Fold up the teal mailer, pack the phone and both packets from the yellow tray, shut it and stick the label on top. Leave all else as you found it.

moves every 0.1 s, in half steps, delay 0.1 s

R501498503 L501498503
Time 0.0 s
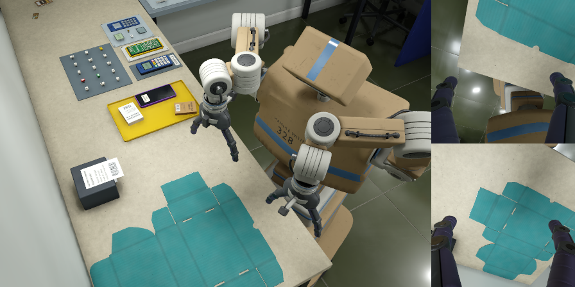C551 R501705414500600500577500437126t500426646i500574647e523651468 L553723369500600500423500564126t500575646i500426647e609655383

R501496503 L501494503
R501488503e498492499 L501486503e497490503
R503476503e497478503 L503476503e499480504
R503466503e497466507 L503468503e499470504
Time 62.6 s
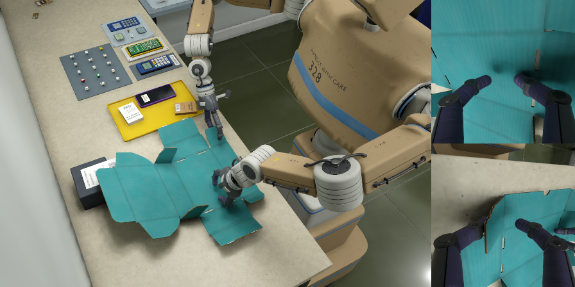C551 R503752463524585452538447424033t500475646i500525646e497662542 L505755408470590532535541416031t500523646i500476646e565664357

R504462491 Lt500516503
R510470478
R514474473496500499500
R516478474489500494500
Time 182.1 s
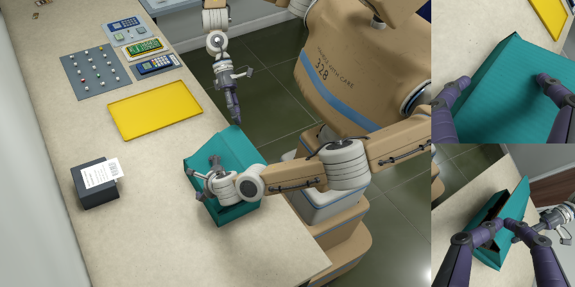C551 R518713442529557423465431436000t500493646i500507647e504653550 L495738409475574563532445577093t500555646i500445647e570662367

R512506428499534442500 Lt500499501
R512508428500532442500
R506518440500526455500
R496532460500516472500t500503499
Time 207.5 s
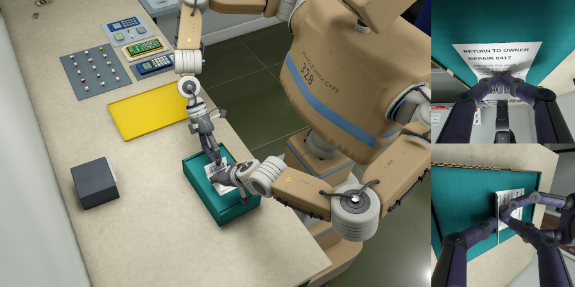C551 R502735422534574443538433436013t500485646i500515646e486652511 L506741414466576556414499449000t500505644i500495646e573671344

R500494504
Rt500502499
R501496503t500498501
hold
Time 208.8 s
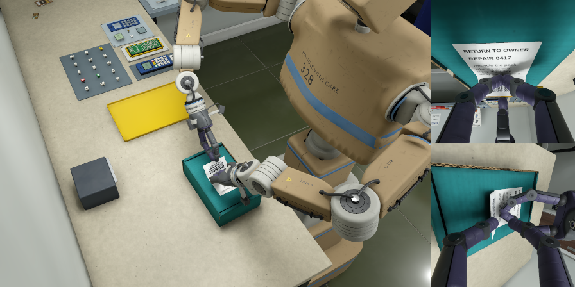C551 R500732424535573441537431437013t500485646i500515646e486651516 L506741414466576556414499449000t500505644i500495646e573671344

R494490517
hold
hold
hold
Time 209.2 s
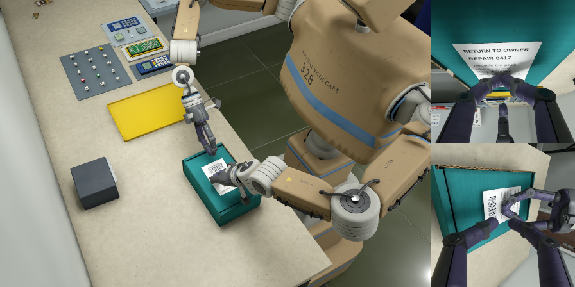C551 R499730427536571439536429439013t500485646i500515646e486651518 L506741414466576556414499449000t500505644i500495646e573671344

R503500499490476520500t500505500i500496500
R503502497479452539500e500502489
R503502497475442548500t500505500i500496500 Le496502505
R503502499476442546500t500505500i500496500e500498489
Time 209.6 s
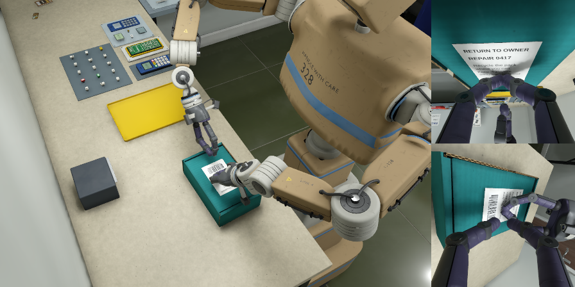C551 R499731427537572441560433457005t500490646i500512646e486651517 L506741414466576556414499449000t500505644i500495646e573671344

R503500497476442546500t500505500i500496500
R505504498476442546500i500496500e500500489 Lt500477486
R501500496475444548500i500495500e499502491
R503504497476444546500t500503499i500496499
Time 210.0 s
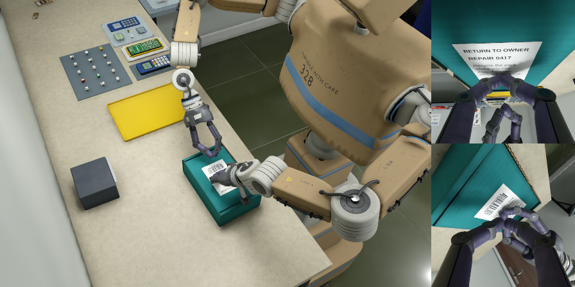C551 R499732426537574443588452494000t500494646i500509647e486650515 L506741414466576556414499449000t500505644i500495646e573671344

R506504496476442546500t500505498i500494497e500500489
R507508492477446545500
R512522481482456536500
R519538473486468525500
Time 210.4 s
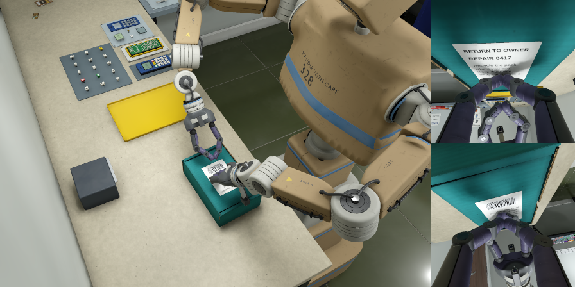C551 R500734424534576445590490542000t500495646i500508647e486651510 L506741414466576556414499449000t500505644i500495646e573671344

R513542482492484514500 L506510502
R507534494e498534489 L506508500
R500518506e496528505 L514508486
R496510516i500493497e496520511 L524508471
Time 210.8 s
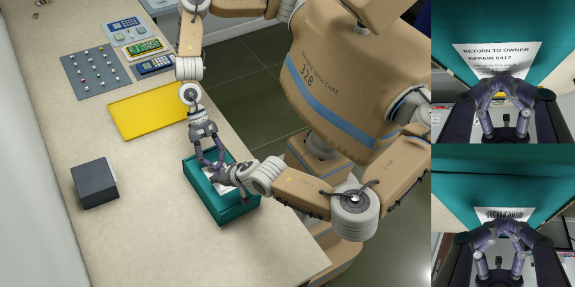C551 R502741421533576445585501552000t500496645i500508647e486656508 L506741414466576556414499449000t500505644i500495646e573670343

R495510519t500507497i500488495e498508510 L528508459
R492510521t500508496i500486494e498506510 L529508458
R491508522 L527508457
R492508521 L526508461
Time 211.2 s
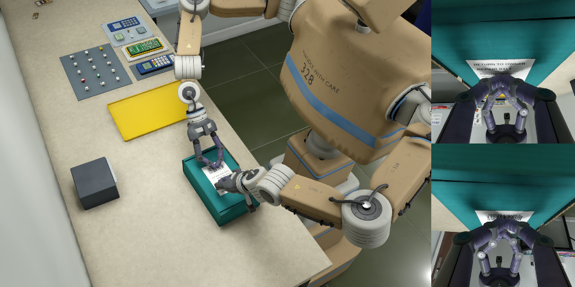C551 R501741423533576444585501552000t500496645i500508646e485657511 L511741407466576556414499449000t500505644i500495646e579670338

R494508515 L519508473
hold
hold
hold
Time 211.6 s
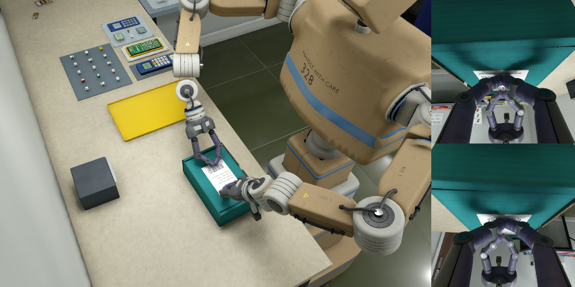C551 R500741425533576444585501552000t500497645i500508646e485657511 L513741403466576556414499449000t500505644i500495646e581670336

hold
R502498505t500505498i500489495 L505496498t500480488i500532478
R503488503t500495500i500500498 L504488501t500495496i500513491
R506482496t500483501i500512500 L495480513t500513500i500490499
R510480491t500483501i500516501 L491480524t500519502i500481501
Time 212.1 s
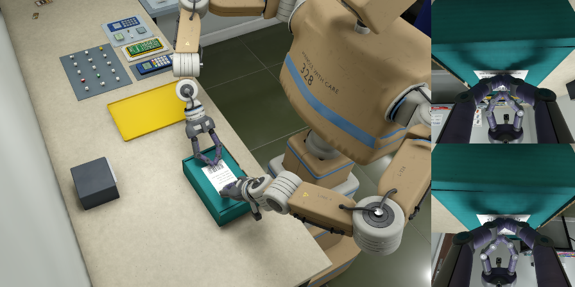C551 R500740425533577445585500552000t500493645i500508645e485655511 L513740403467576555414500449000t500507644i500495645e581668336

R513486488t500486500 L487486529t500516502
R511492487 L484492530
R509500488t500497500i500503500 L485498528
R508506490 L488506525
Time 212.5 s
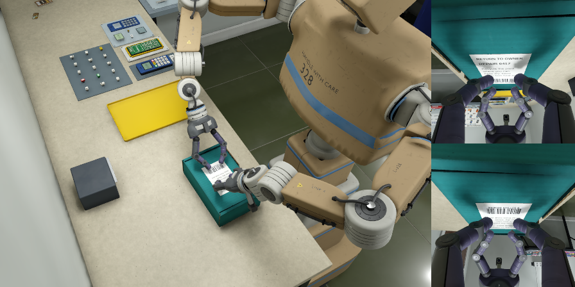C551 R502738422533577445586500552030t500476646i500523647e486655509 L509738409467577555414500449030t500524646i500478647e576668340

R507510494 L493512519
R506514496 L495514513i500499500
R504514500 L497514507
R501512503 L502512501
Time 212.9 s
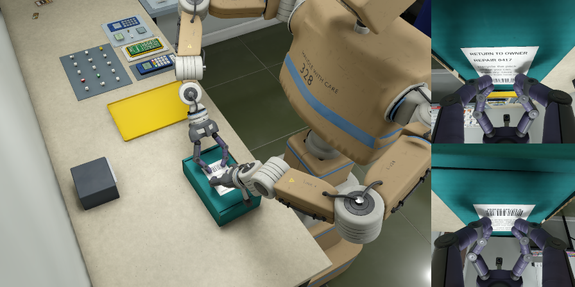C551 R503741420533577445586500552032t500475646i500524647e486657508 L508741412467577555414500449031t500524646i500477647e574670342

R499510508 L513510488
R494510515 L521510474
R492510521 L524510464t500501501
R489510524 L526510461t500502501
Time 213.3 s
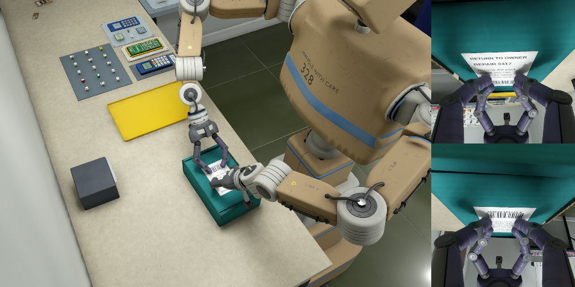C551 R502741421533576444585501552031t500477646i500524647e486657509 L509741410466576556414499449031t500523645i500476647e577670339

R491510524t500498501 L527510463
R491510524 L527510463e522494483
L518510475
R498510510 L511510489t500503501
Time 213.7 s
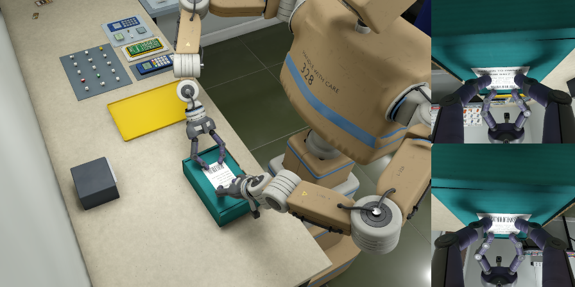C551 R500741424533576444585502552031t500477646i500524647e485657512 L513741403466576556414498449031t500524646i500476647e581670336

Rt500497501
Lt500503502
R498504510 L508504495
R492474527507504498500 L520474482498496493500
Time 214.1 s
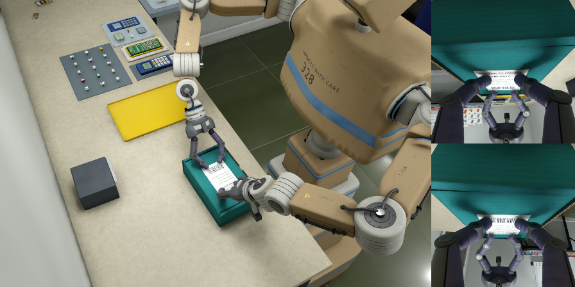C551 R500741425533576444585502552031t500476646i500524647e485657512 L514741402466576556414498449032t500524646i500476647e582669335

R487444546509506499500t500497501 L534444466497494490500t500503501
R486432565511508500500t500499500 L551434455495492490500t500500499
R485444584515510499500t500501500 L568446445492492486500t500498499
R482454592518510498500 L574454440493490485500
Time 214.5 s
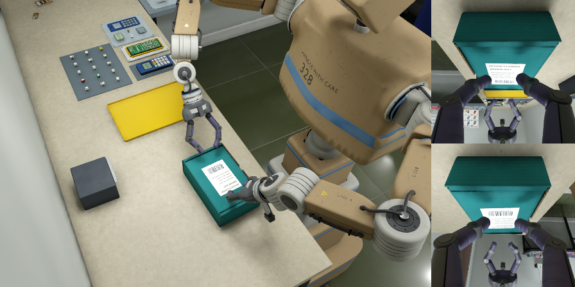C551 R496730438530580448588497547033t500474646i500524647e487647525 L523730392468580551417503444033t500526647i500476647e592660329

R478458592518510498500 L573456438493490485500
R477458594517510500500 L574456436491488484500e561456480
R481460585515510499500 L569460443492490486500e560460484
R489472556511506500500 L547472462495494490500
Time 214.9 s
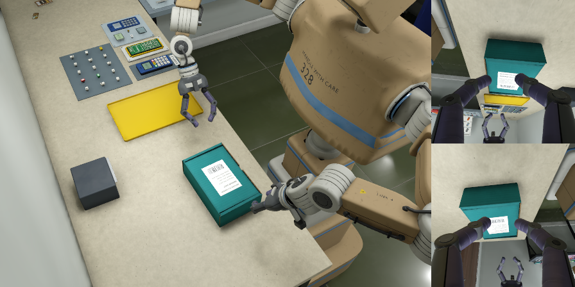C551 R491722457526586455592492539032t500475646i500524647e491640539 L538722379472586544423507437032t500525646i500476647e606652324

R498488523
hold
hold
L504498501
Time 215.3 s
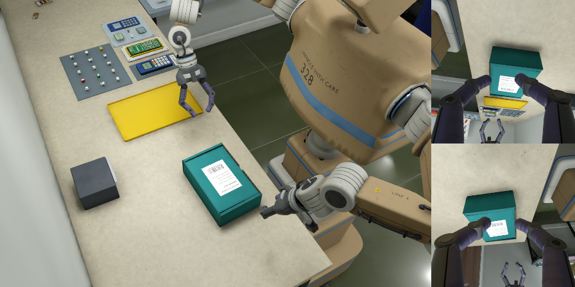C551 R490721460526586457592492538032t500475646i500524647e492639540 L540721377474586543423509437032t500525646i500476647e607651324

hold
hold
hold
hold
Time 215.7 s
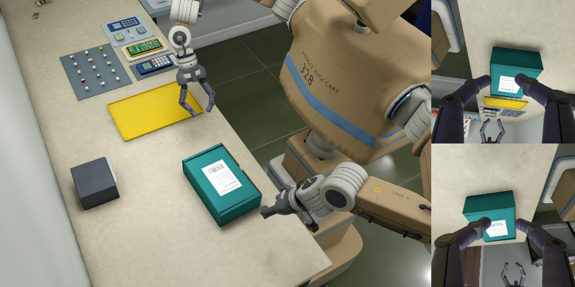C551 R490720460526587457592491538032t500475646i500524647e492639540 L540720377474587543423509437032t500525646i500476647e607651324

hold
hold
hold
hold
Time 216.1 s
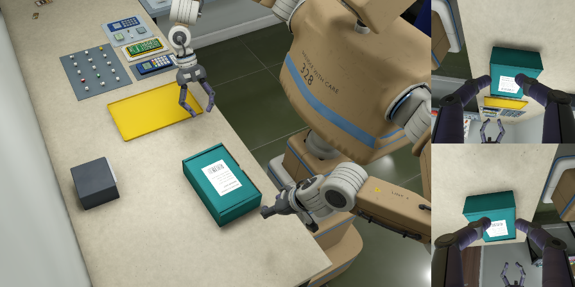C551 R490720460526587457592491538032t500475646i500524647e492639540 L540720377474587543423509437032t500525646i500476647e607651324

hold
hold
hold
hold
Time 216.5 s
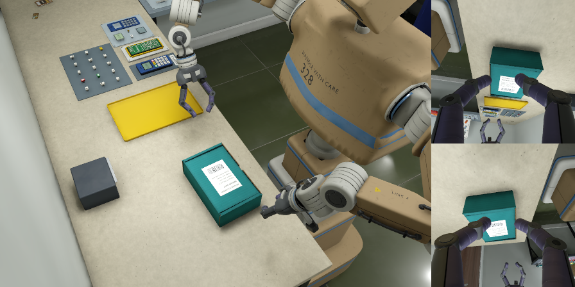C551 R490720460526587457592491538032t500475646i500524647e492639540 L540720377474587543423509437032t500525646i500476647e607651324

done
